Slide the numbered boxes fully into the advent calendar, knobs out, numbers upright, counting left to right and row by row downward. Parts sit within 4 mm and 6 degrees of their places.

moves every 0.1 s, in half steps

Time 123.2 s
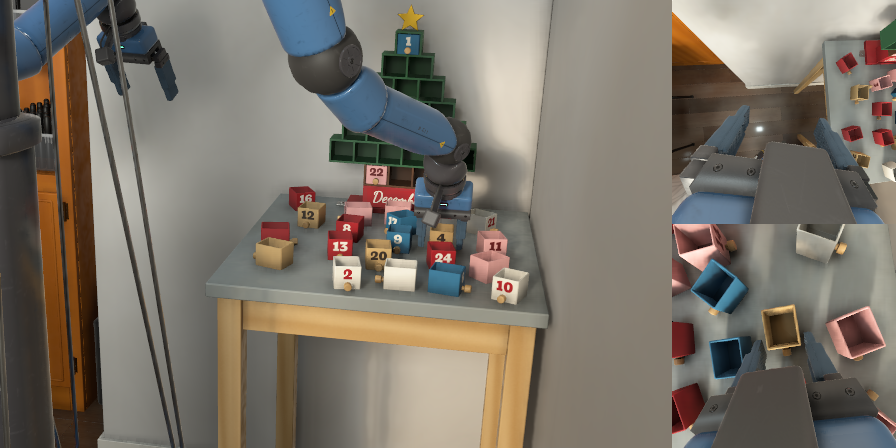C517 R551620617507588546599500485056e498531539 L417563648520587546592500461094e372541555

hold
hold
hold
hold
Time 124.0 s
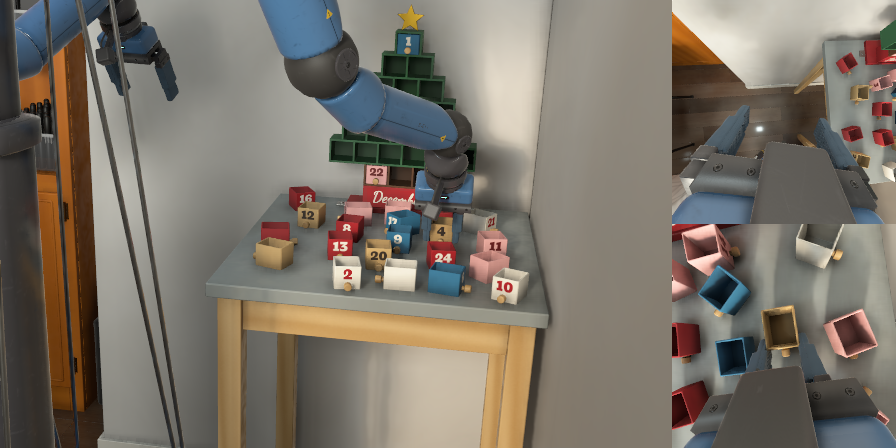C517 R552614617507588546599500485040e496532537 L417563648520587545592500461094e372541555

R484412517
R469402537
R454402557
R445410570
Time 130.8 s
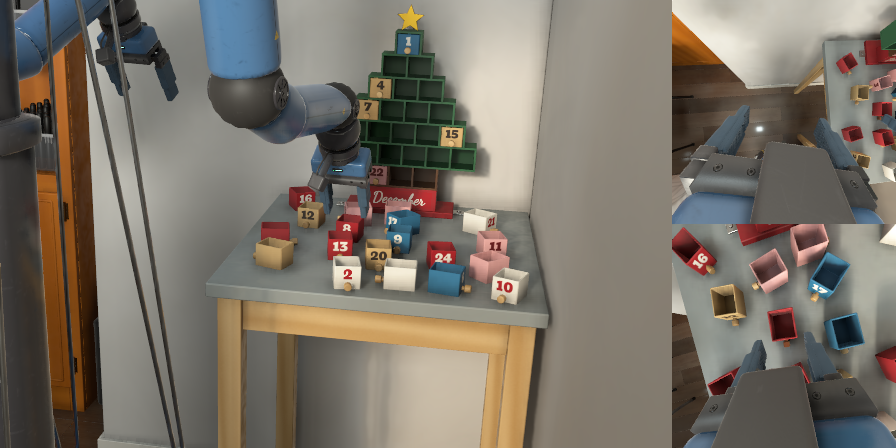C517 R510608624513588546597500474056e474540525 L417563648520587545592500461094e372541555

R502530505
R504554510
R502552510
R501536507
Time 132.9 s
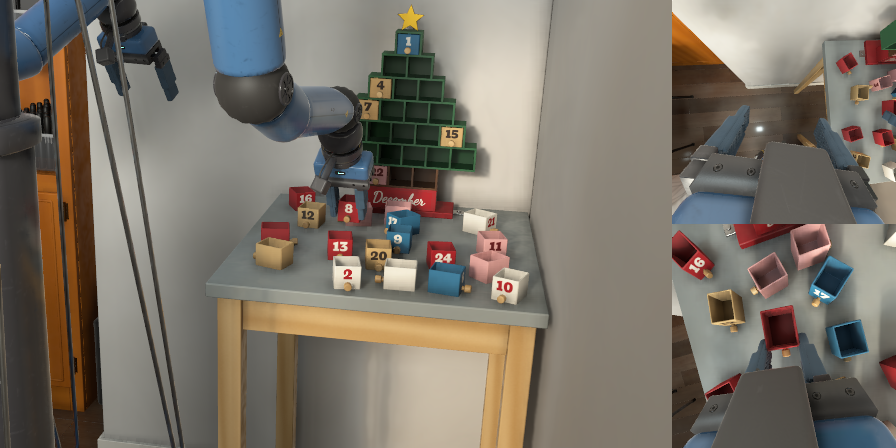C517 R511608628512588545597500474040e475539528 L417563648520587545592500461094e372541555

R529402540500496500500
R539408557500494500500
R548412568500492500500
R549412568500492500500
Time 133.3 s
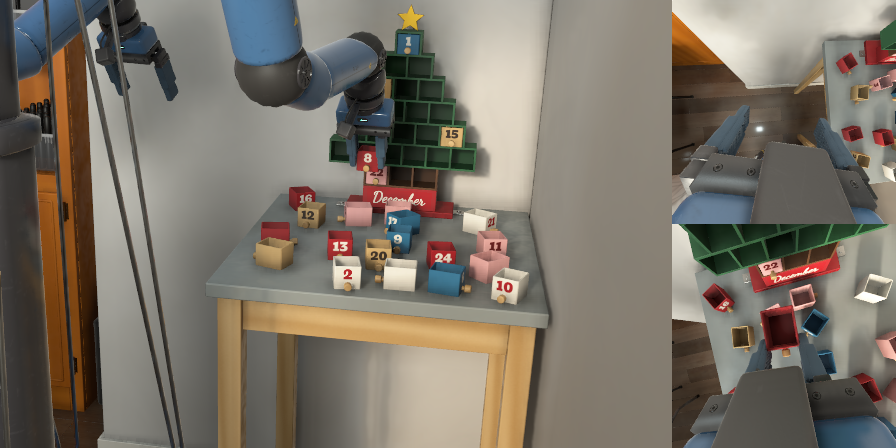C517 R520587641510588546598500479040e481536539 L417563648520587545592500461094e372541555

R546416567500492500500
R542426565500494500500
R532446559500496500500
R520468550
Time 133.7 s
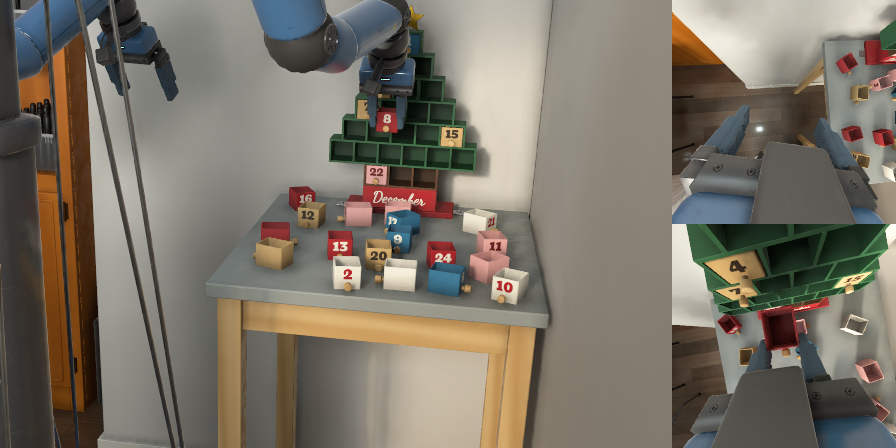C517 R528573655508588546599500483040e489526554 L417563648520587546592500461094e372541555

R511486535500498500500
hold
hold
hold
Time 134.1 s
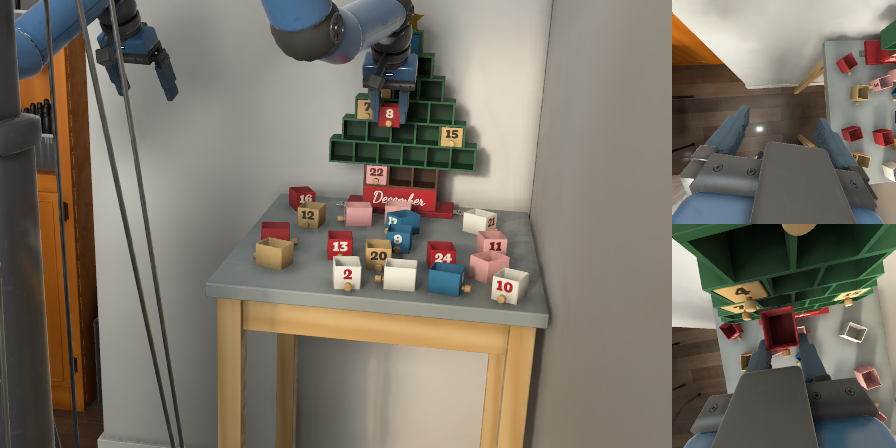C517 R529572658507588546599500484040e491522559 L417563648520587545592500461094e372541555

hold
hold
R502500512
R504500521
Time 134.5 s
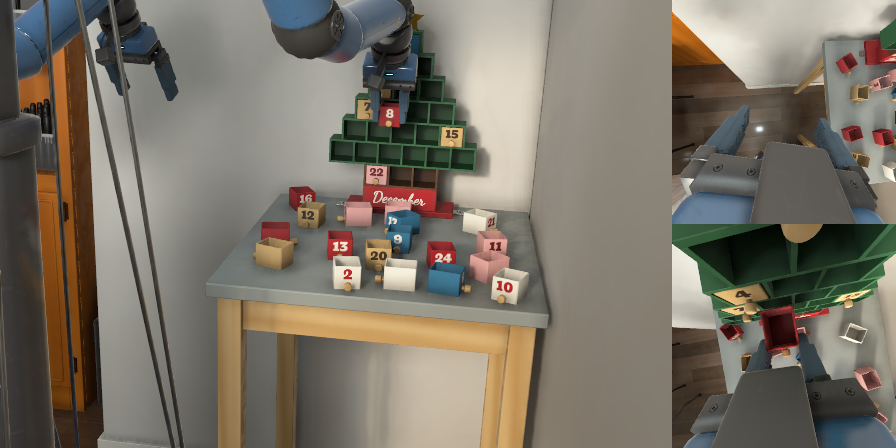C517 R529572660507588546599500484040e491522559 L417563648520587545592500461094e372541555

R505498528
R506498533
R506498537
R505498535
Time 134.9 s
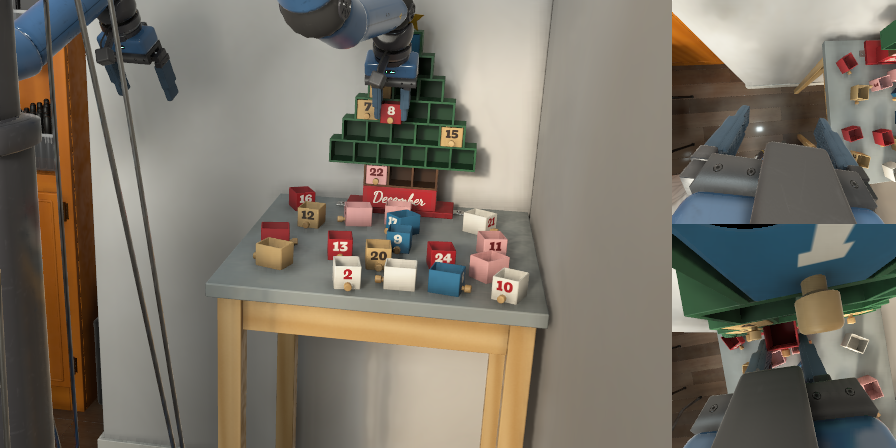C517 R530572667507588546599500484040e493515566 L417563648520587546592500461094e372541555

R502498520
R501498507
hold
hold
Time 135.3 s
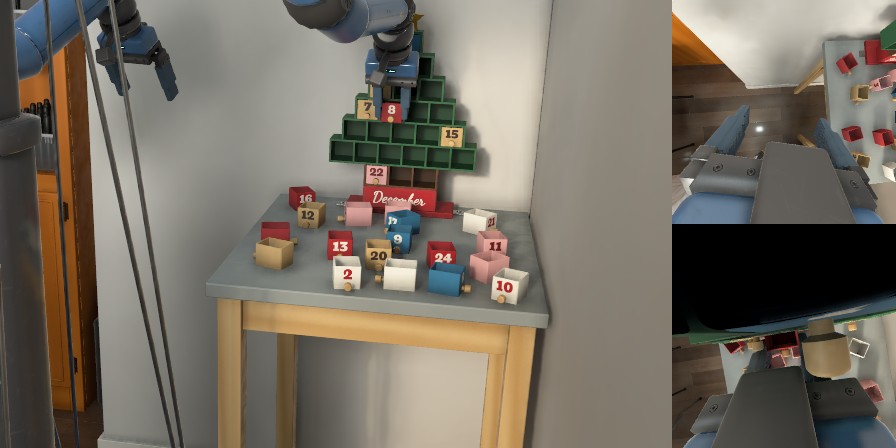C517 R531572669507588546599500484040e494512569 L417563648520587545592500461094e372541555

hold
hold
R500500500500500500516
hold
hold
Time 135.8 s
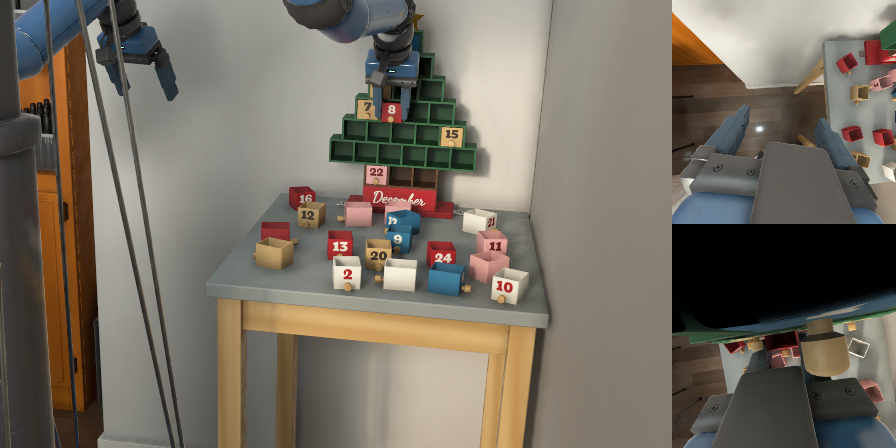C517 R531572669507588546599500484040e494512569 L417563648520587545592500461094e372541555

hold
hold
hold
R496502488
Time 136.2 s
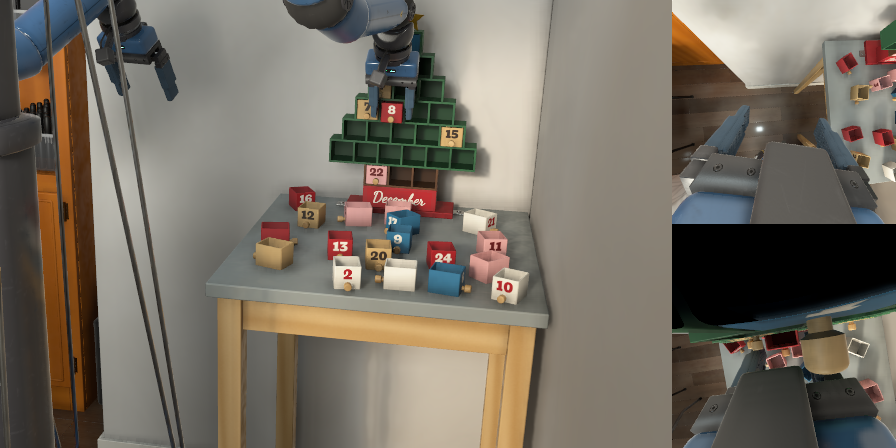C517 R531572669507588546599500484056e494512569 L417563648520587545592500461094e372541555

R492506466
R502510453
R524514454
R537514470
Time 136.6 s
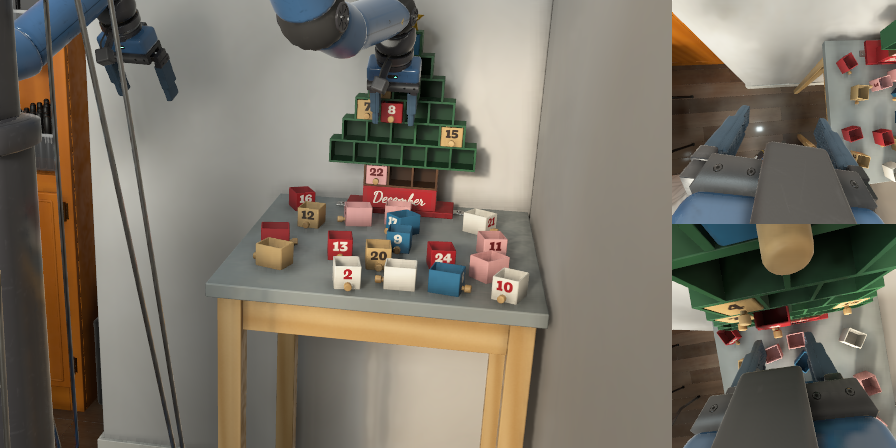C517 R532574661507588546599500484056e493520561 L417563648520587545592500461094e372541555

R534510492
R524504515
R513500531
R506498533
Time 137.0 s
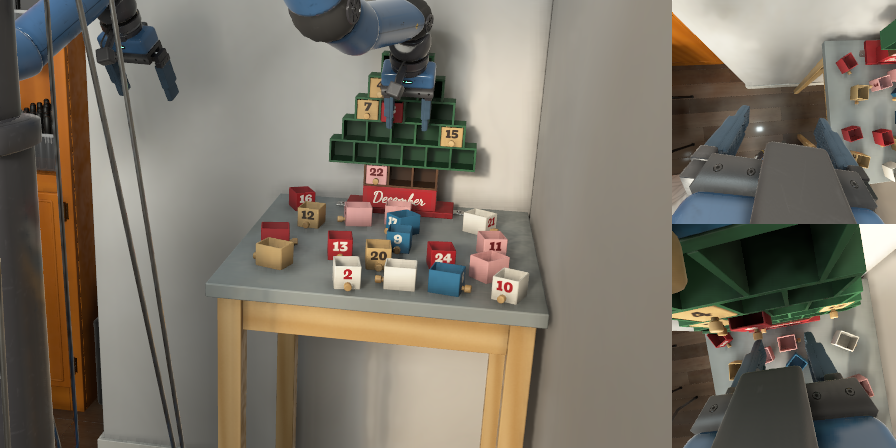C517 R538576663507588546599501484056e497515565 L417563648520587545592500461094e372541555

R502498520
R501498509
hold
hold
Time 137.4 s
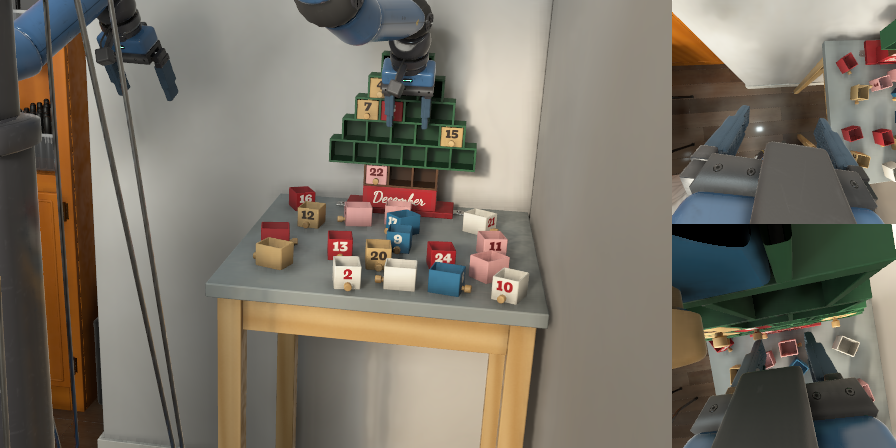C517 R538575665507588546599500484056e498511568 L417563648520587546592500461094e372541555

hold
hold
R496506474
R492516442503500499500
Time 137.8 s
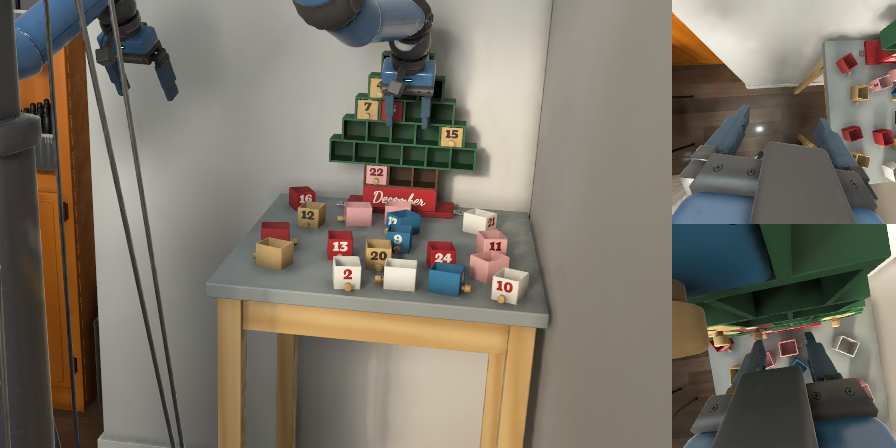C517 R538576664507588546599500484056e497514566 L417563648520587545592500461094e372541555

R488538415503502499500
R487554401504502500500
R487564397504500500500
R486566399504500500500
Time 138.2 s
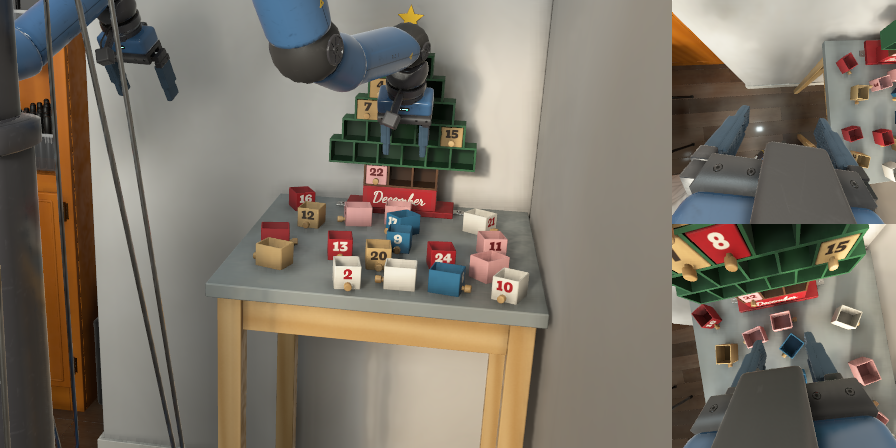C517 R535587643508587549599500484056e490530546 L417563648520587545592500461094e372541555

R487566401505502498500
R486566403
R487562408503500499500
R488556415503500499500
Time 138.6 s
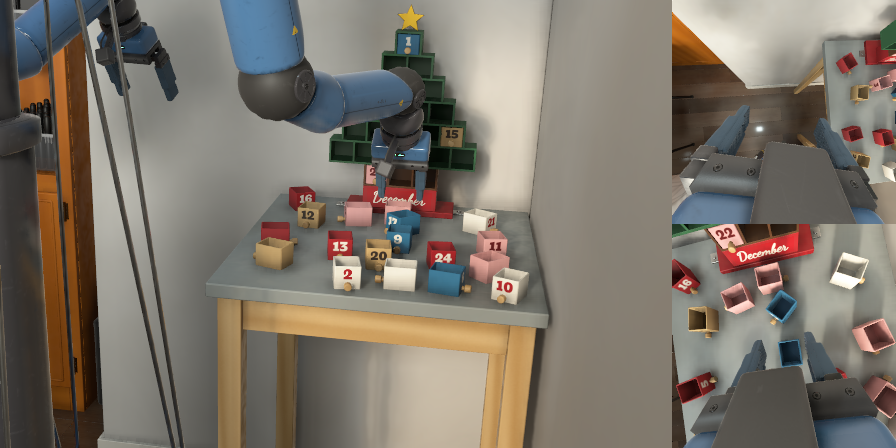C517 R533601621509585551599500483056e481539527 L417563648520587545592500461094e372541555

R492544436
R495532459502500501500
R499518482
hold
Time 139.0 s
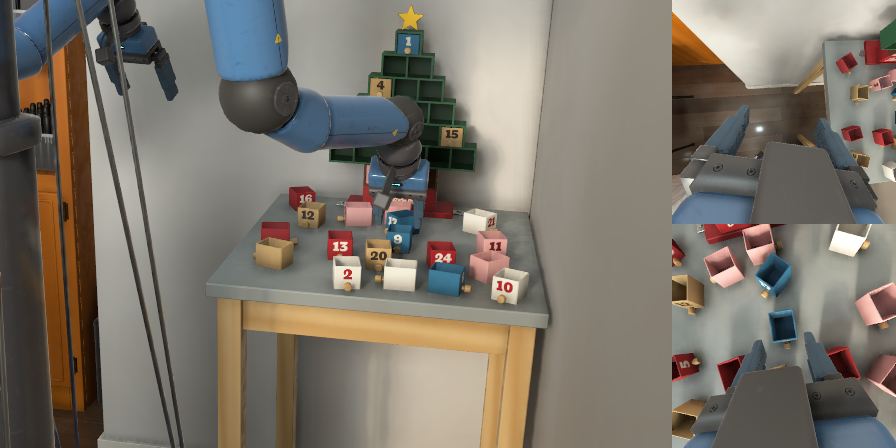C517 R532609611509585553599500483056e478541520 L417563648520587546592500461094e372541555

hold
R500498500
R500504500
R500530504500502500500
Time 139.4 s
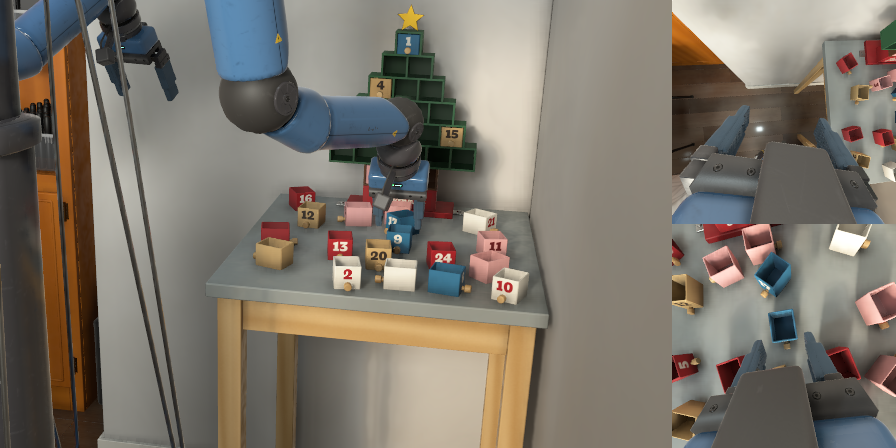C517 R532609611509585552599500483056e478541520 L417563648520587545592500461094e372541555

R502554512
R502552510
R501536507
R499518502
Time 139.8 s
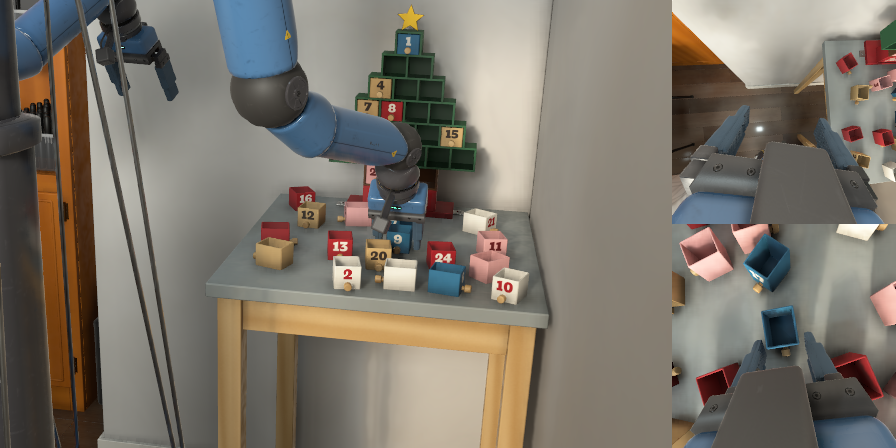C517 R532620613509585552598500482056e481540524 L417563648520587545592500461094e372541555

R500502500
hold
hold
R500500500500500500478
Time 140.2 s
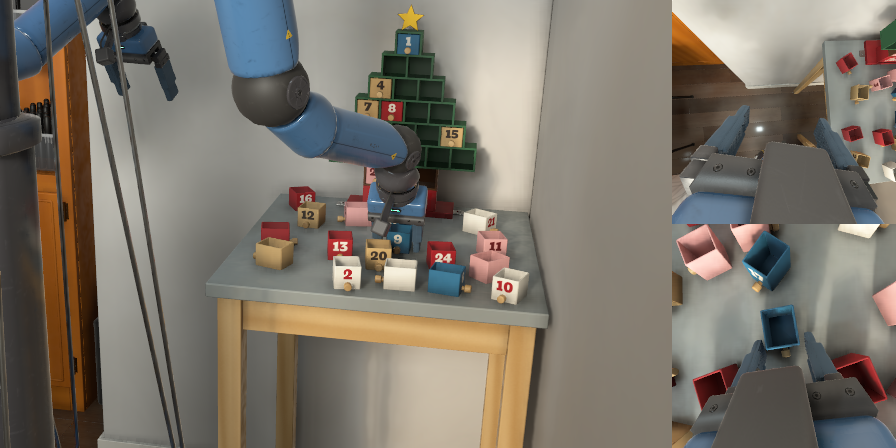C517 R532620613509585552598500482056e481539525 L417563648520587546592500461094e372541555

R500500500
hold
hold
hold
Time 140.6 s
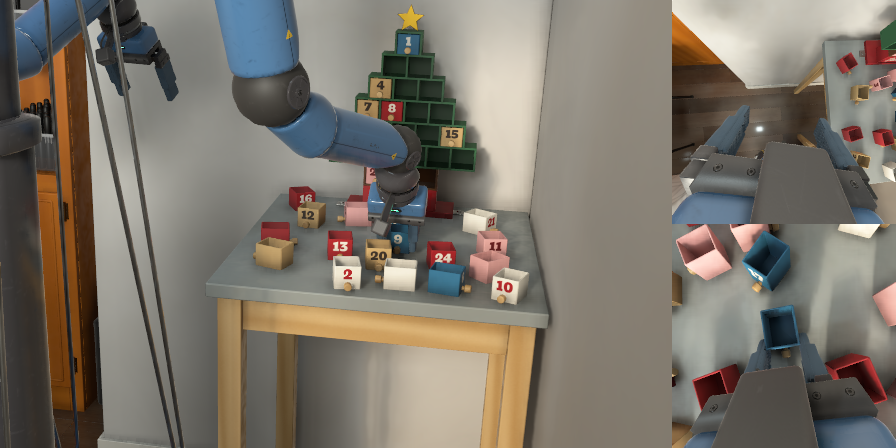C517 R532620613509585552598500482041e481539525 L417563648520587545592500461094e372541555

hold
R500494500
R500466500
R500434504
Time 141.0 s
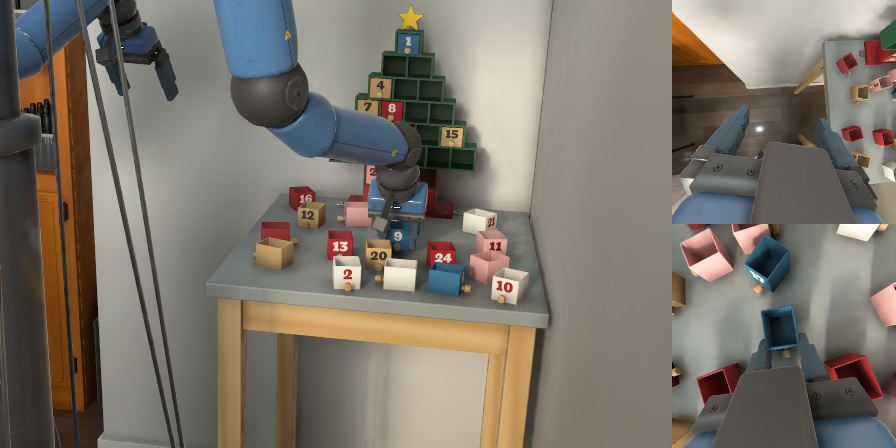C517 R532617613509585552598500482040e480540524 L417563648520587545592500461094e372541555

R504412526
R510402550
R517404574500498500500
R520412591
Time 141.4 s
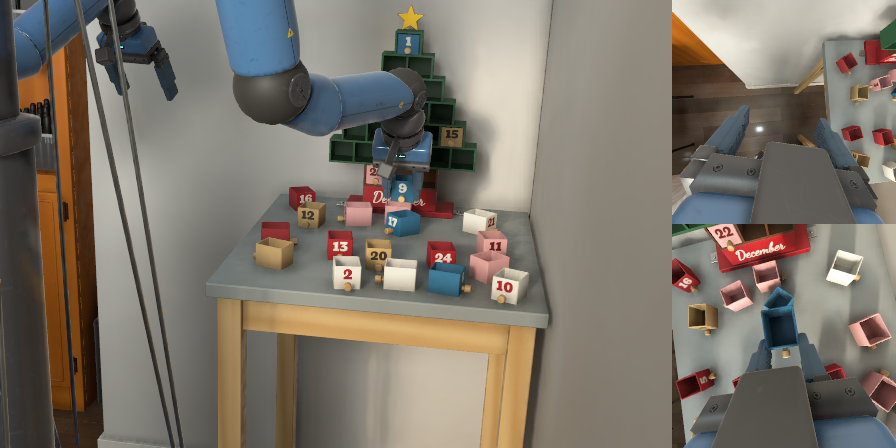C517 R534596624509585553598500483040e482538528 L417563648520587546592500461094e372541555

R521416595500498500500
R521416595500498500500
R519422590
R517434583
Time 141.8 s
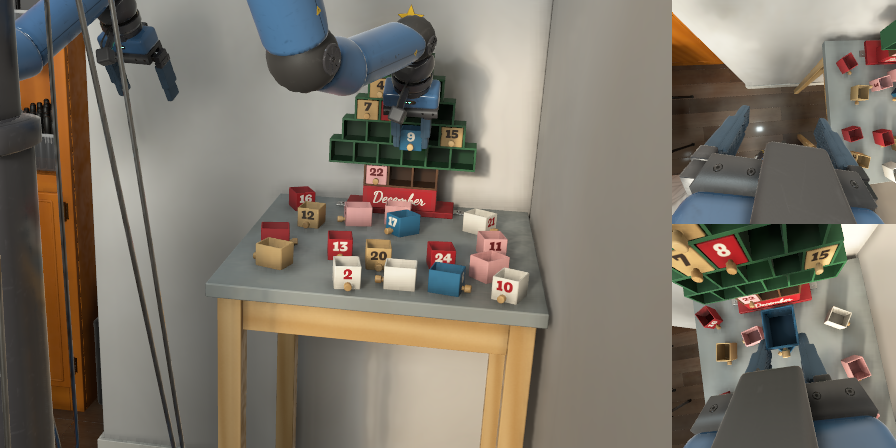C517 R538578645509585552599500484040e491530546 L417563648519587545592500461094e372541555

R513456568
R509478551
R505492528
hold
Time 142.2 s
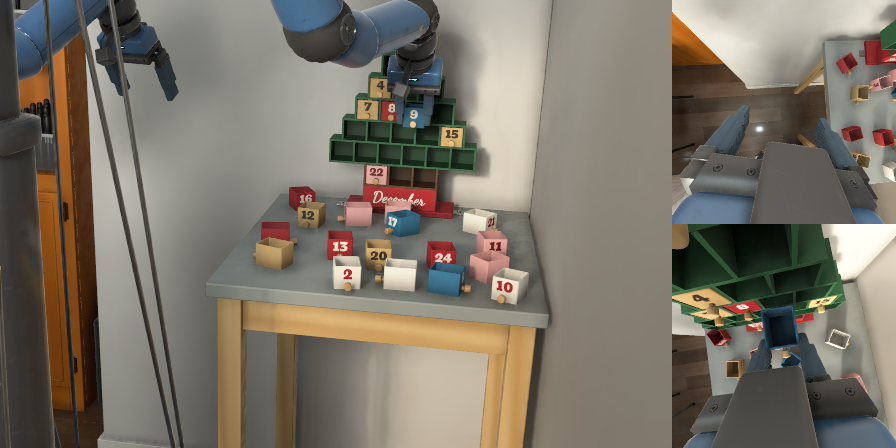C517 R540572657509585552599500484040e495522556 L417563648520587545592500461094e372541555

hold
hold
R501500498500498500500
R500500500
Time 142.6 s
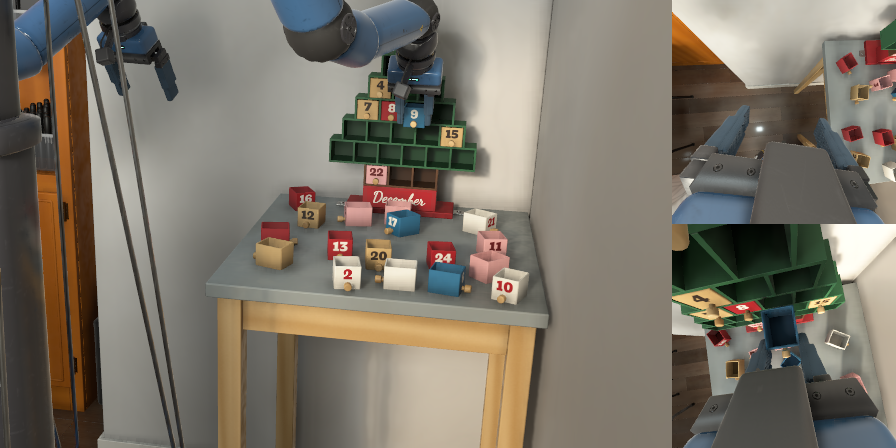C517 R540572656508585553599500484040e496522556 L417563648520587545592500461094e372541555

R501500507
R503500514
R503500523500502500500
R505500530
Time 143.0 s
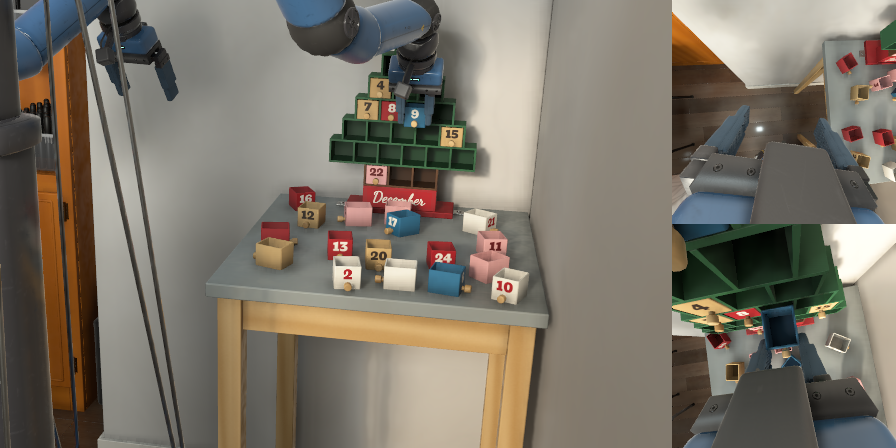C517 R541572660508585552599500484040e497520559 L417563648520587545592500461094e372541555

R505498535
R506500537
R505500528
R502498512
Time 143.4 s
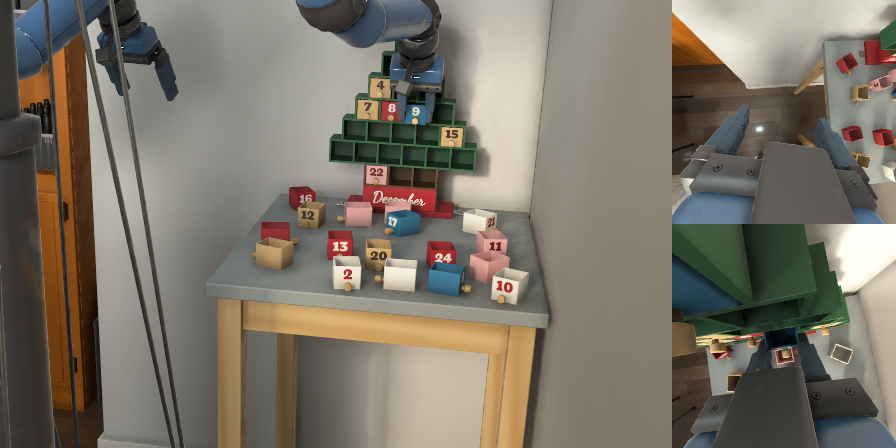C517 R542572667509585552599500484040e499512567 L417563648520587545592500461094e372541555

hold
hold
hold
R500500500500500500516
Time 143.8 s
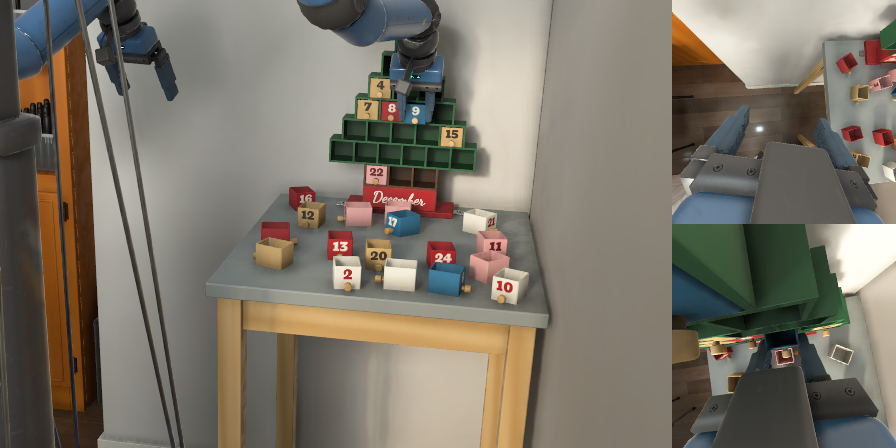C517 R542572667509585552599500484040e499512567 L417563648520587545592500461094e372541555

hold
hold
hold
hold
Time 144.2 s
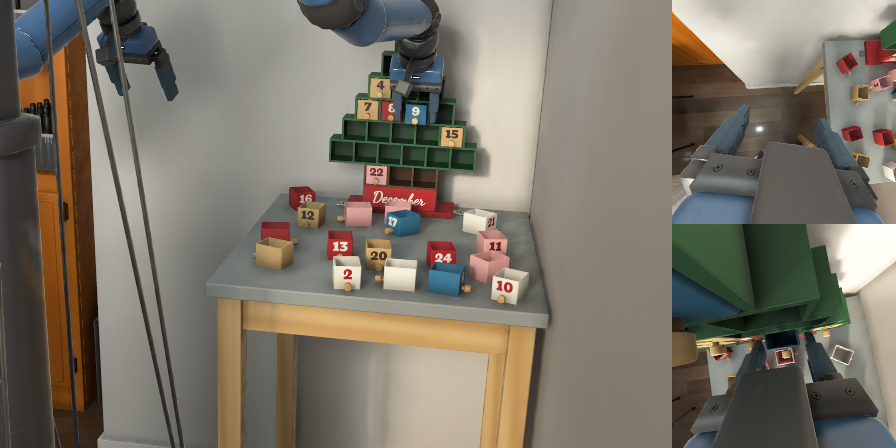C517 R542572667509585552599500484056e499512567 L417563648520587545592500461094e372541555

hold
R500500496
R497502477500498500500
R489506459
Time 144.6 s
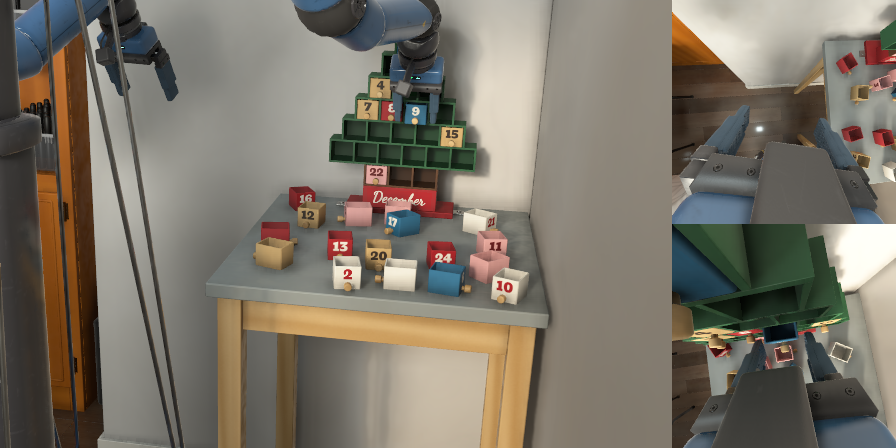C517 R542573664508585552599500484056e499514565 L417563648520587545592500461094e372541555

R471512460
R456514475
R458512496
R473508513
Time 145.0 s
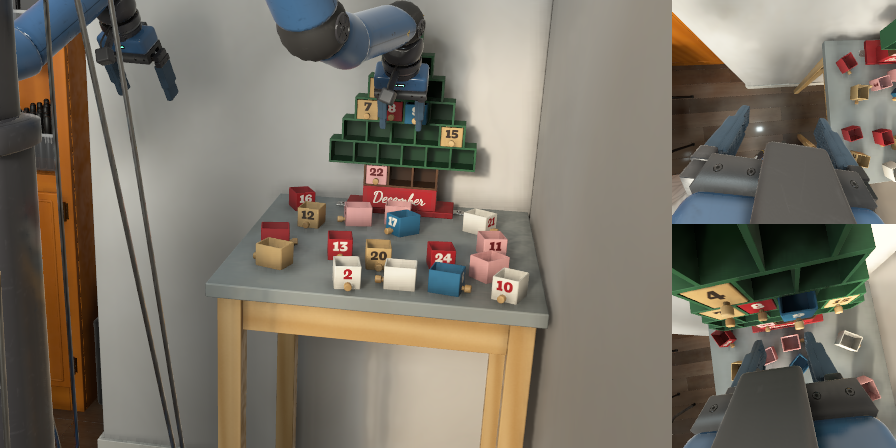C517 R534575660508585553599500484056e493522558 L417563648520587546592500461094e372541555

R490502528
R502500536
R506500526
R503500514
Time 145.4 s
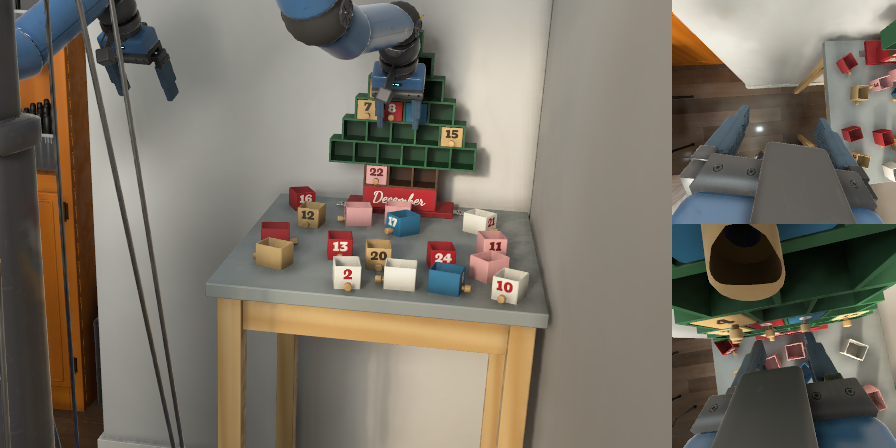C517 R534576666508585552599500484056e494518563 L417563648520587545592500461094e372541555

hold
hold
hold
R501500503
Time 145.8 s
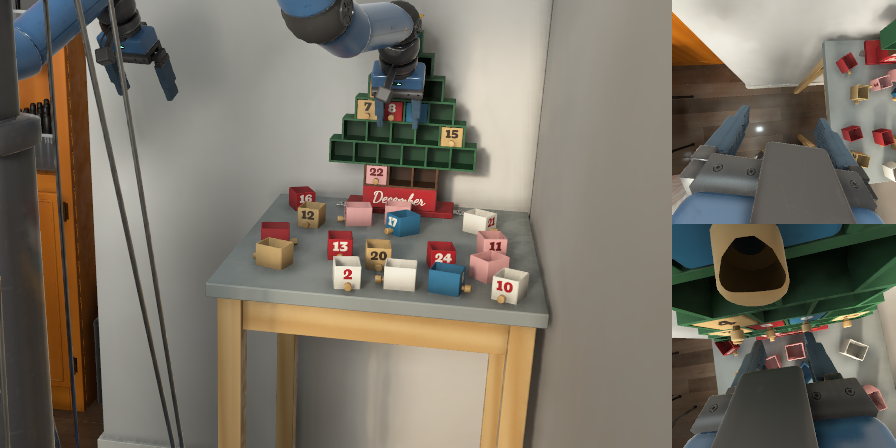C517 R534576666508585552599500484056e494517564 L417563648520587546592500461094e372541555

hold
R498500499
R485504483
R469514465500502500500
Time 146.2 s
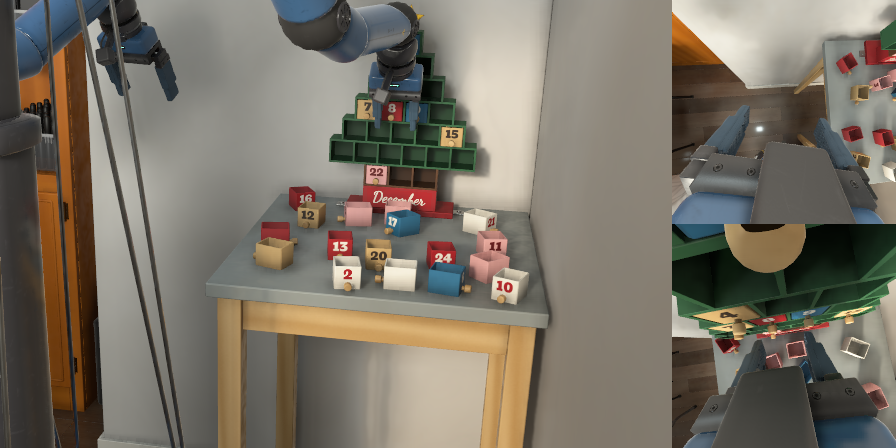C517 R532577664508585552599500484056e493519562 L417563648519587545592500461094e372541555

R446536458498504499500
R426554460496506500500
R417562461496508500500
R416564463497508501500
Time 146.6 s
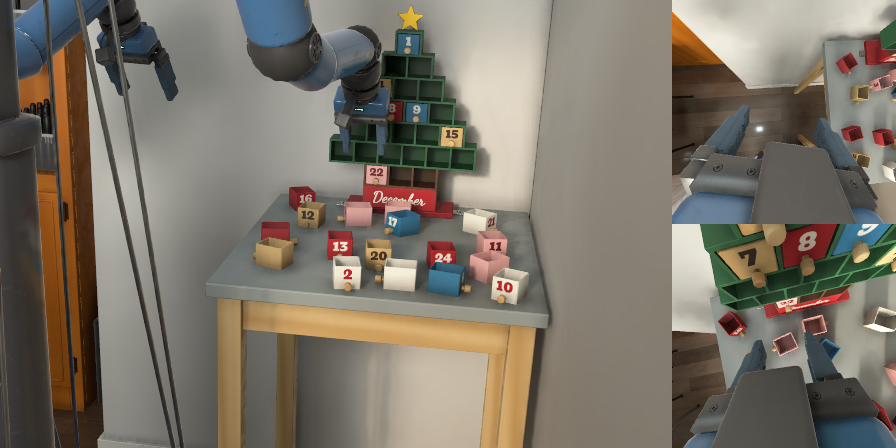C517 R515588654511586550598499479056e484529552 L417563648520587545592500461094e372541555

R416566463497506501500
R417564465495506502500
R421560465495506502500
R431556469497506501500
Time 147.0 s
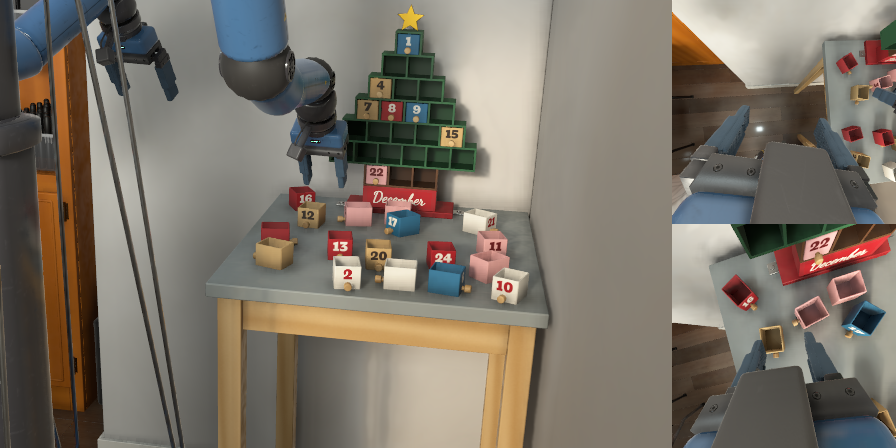C517 R498603646513588546597500474056e475534543 L417563648520587545592500461094e372541555

R449544477497504501500
R467530486497504501500
R483516493500502500500
hold
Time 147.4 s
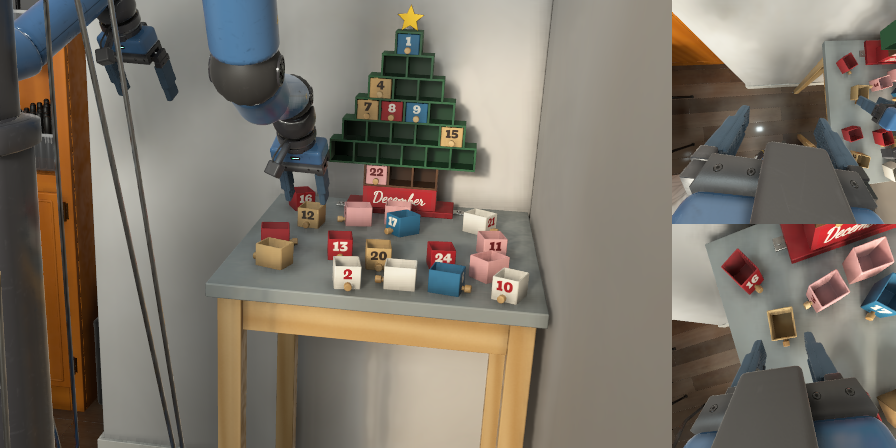C517 R491608643514588545596499472056e472536541 L417563648520587545592500461094e372541555

hold
hold
hold
hold
R501530507
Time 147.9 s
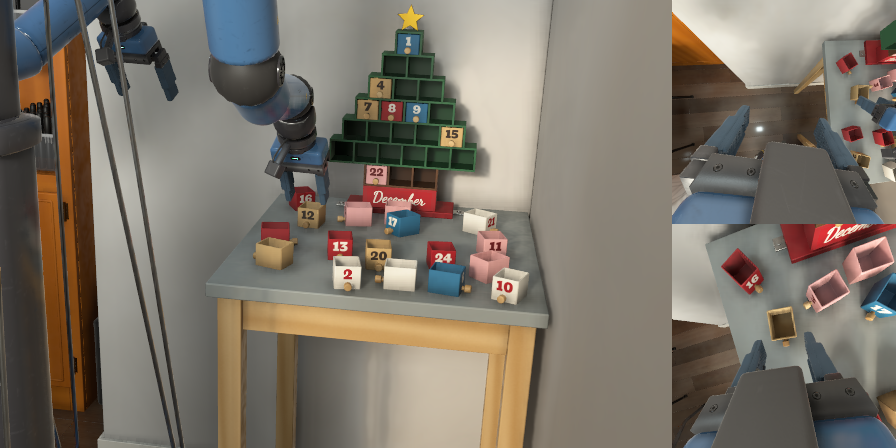C517 R491609644513588545596500472056e472536540 L417563648520587545592500461094e372541555

R504558512
R504554510
R502534505
R501516503
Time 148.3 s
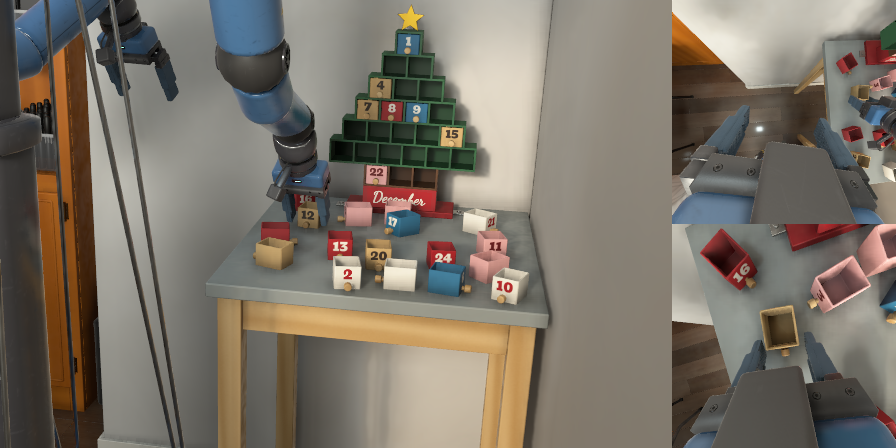C517 R492620646513588545596500472056e473532548 L417563648520587545592500461094e372541555

hold
hold
hold
R498500499499500502478
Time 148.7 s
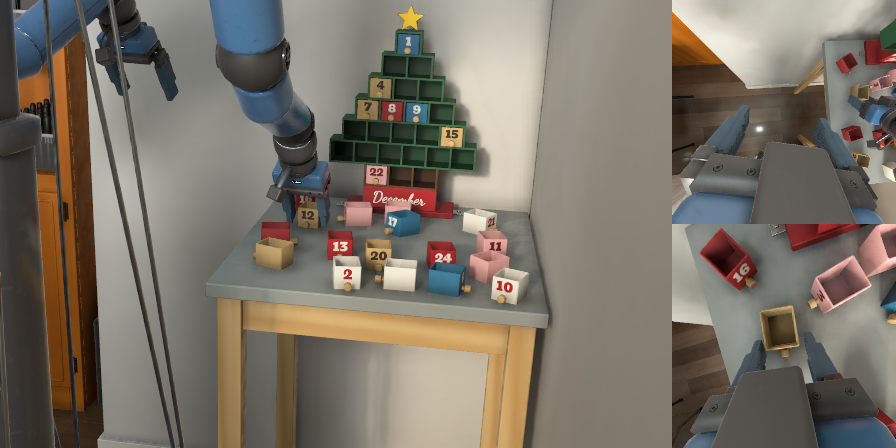C517 R492620646513588545596500472056e473532548 L417563648520587545592500461094e372541555

hold
R500500500500500500500
hold
hold
hold
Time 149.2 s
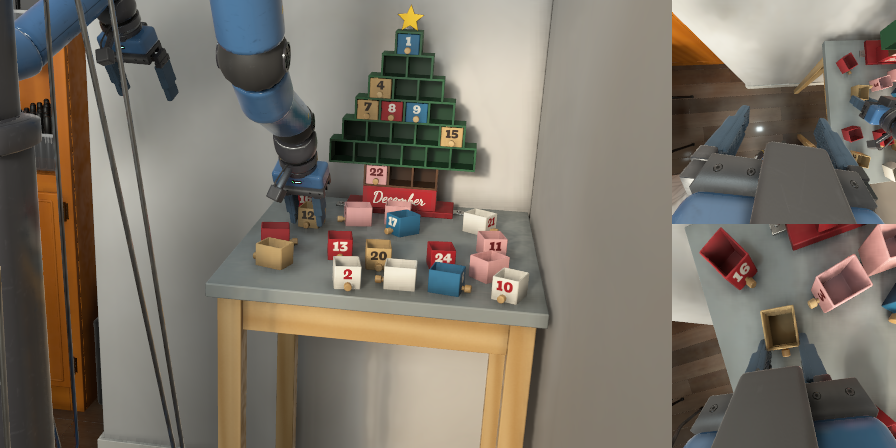C517 R492620646513588545596500472040e473532548 L417563648520587545592500461094e372541555

R500494500
R502466501
R506434500
R528412505500496500500
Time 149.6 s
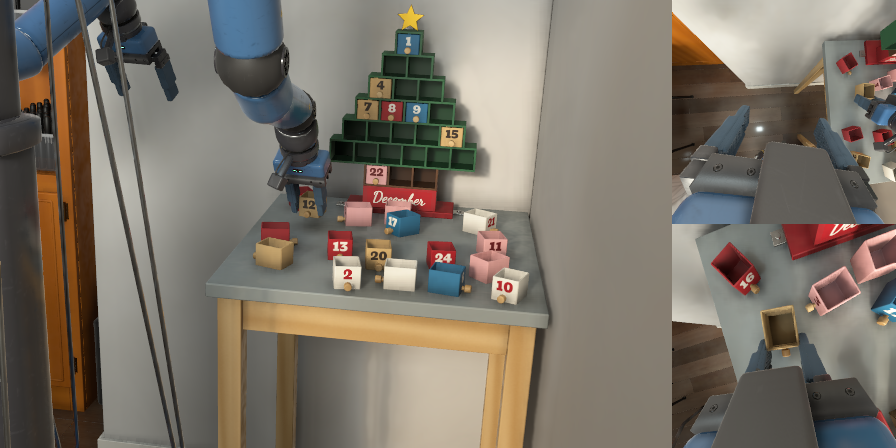C517 R493612646513588545596500472040e473534545 L417563648520587545592500461094e372541555

R556406512500492500500
R580412521500490500500
R596420525500490500500
R596428529500490500500
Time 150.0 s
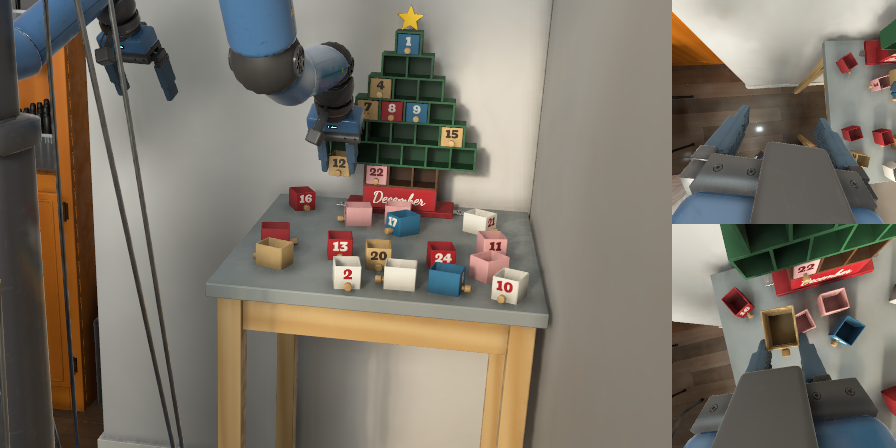C517 R509593650510588546598500479040e480532547 L417563648520587546592500461094e372541555

R586438534500490500500
R560458538
R534476538500498500500
R514490523
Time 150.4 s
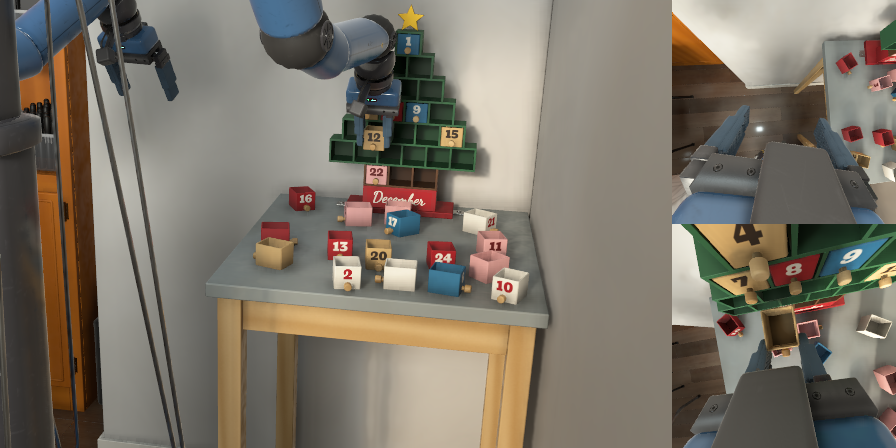C517 R523583658507588546599501484040e488524558 L417563648520587545592500461094e372541555

R503496508
R500498500501500498500
hold
R498500499
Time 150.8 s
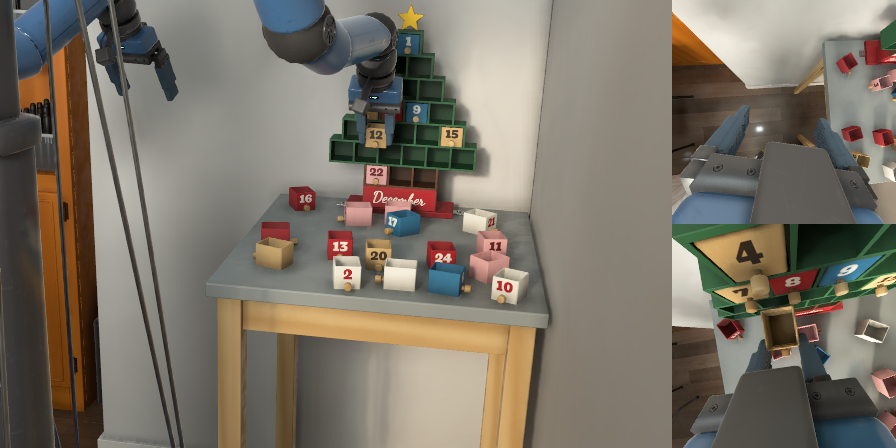C517 R523583659507588546599500484040e488523558 L417563648520587545592500461094e372541555

R501500509
R501500518
R504500528
R506500533
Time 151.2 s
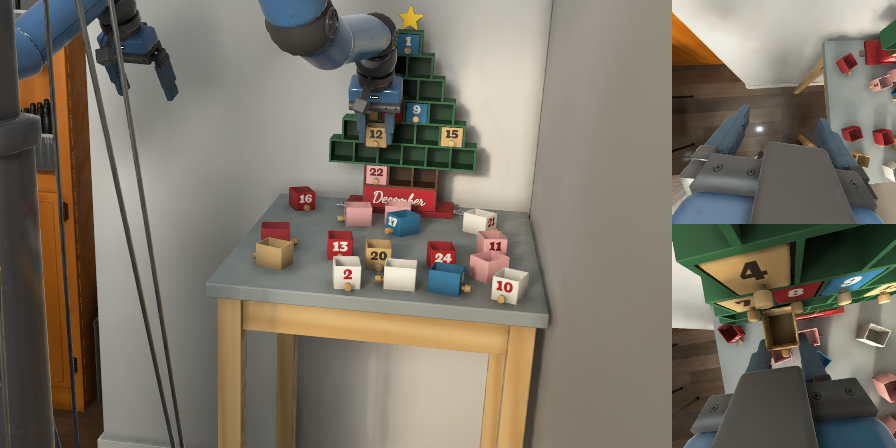C517 R523583663507588547599500484040e489520562 L417563648520587545592500461094e372541555

R506500537
R504500536
R502498520
hold
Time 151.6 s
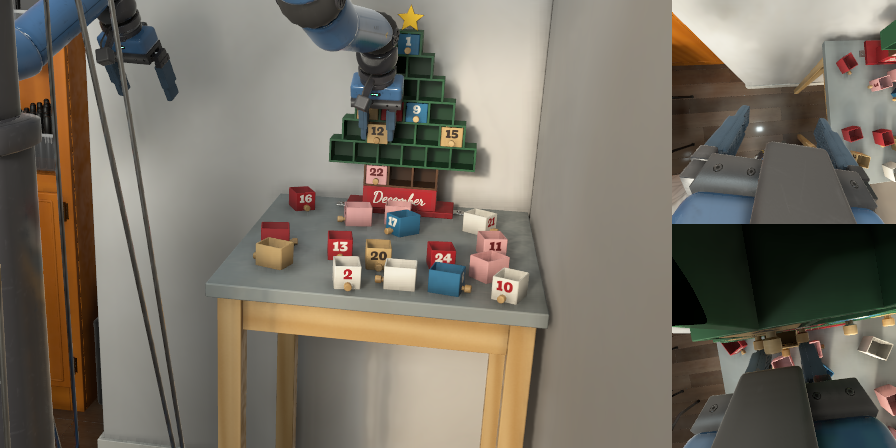C517 R524583670507588546599500484040e492512570 L417563648520587545592500461094e372541555

hold
hold
R500498500
R500500500499500502516
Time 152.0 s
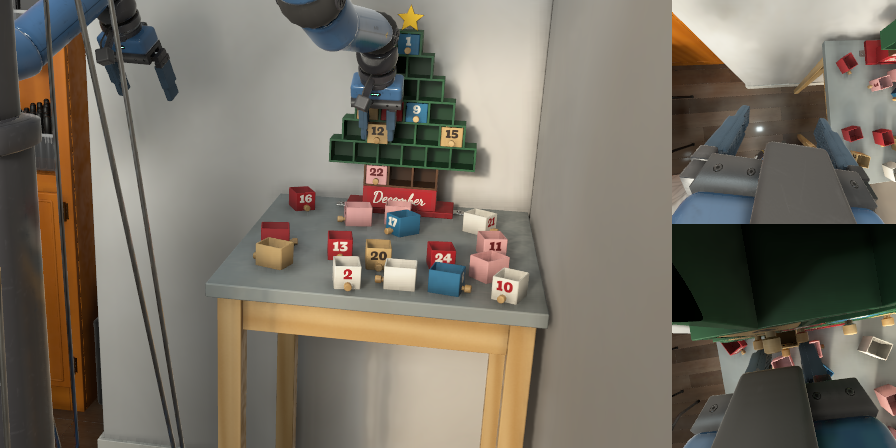C517 R524583670507588547599500484040e492512570 L417563648520587545592500461094e372541555

hold
hold
R500498500
R500498496
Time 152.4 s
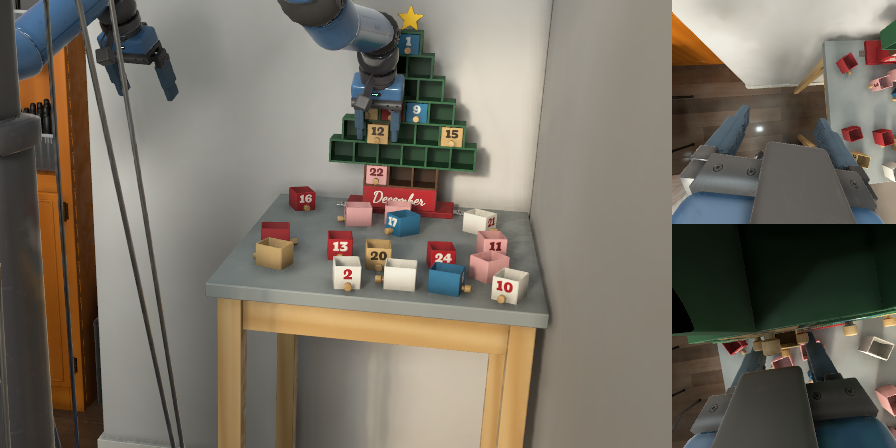C517 R524583670507588546599501484056e492512571 L417563648520587545592500461094e372541555

R497502477
R496508457501500498500
R513512453
R531512461
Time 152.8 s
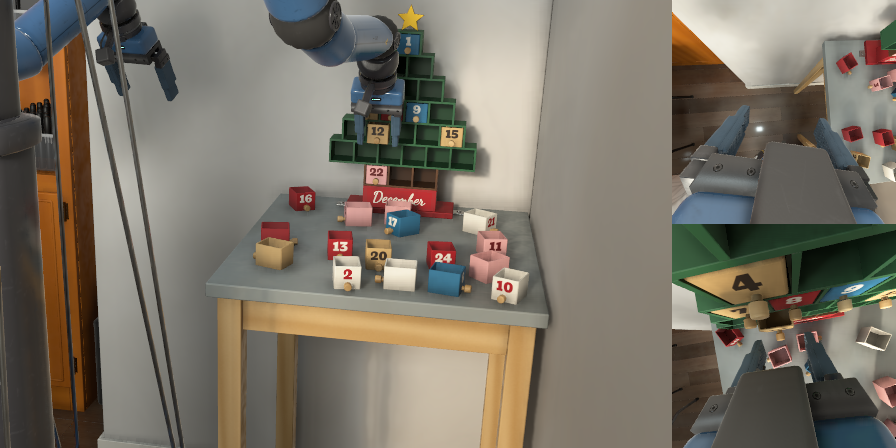C517 R525584663508588546599500484056e490520563 L417563648520587545592500461094e372541555

R536510482
R531506504
R520502524
R508502532
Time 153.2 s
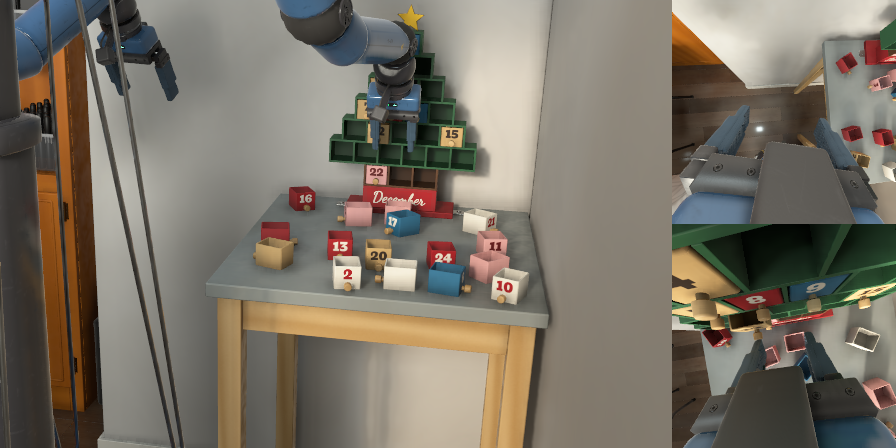C517 R532586663507588547599500484056e494516565 L417563648520587545592500461094e372541555

R502498527
R501498513
R500498504
R501496503500500500500
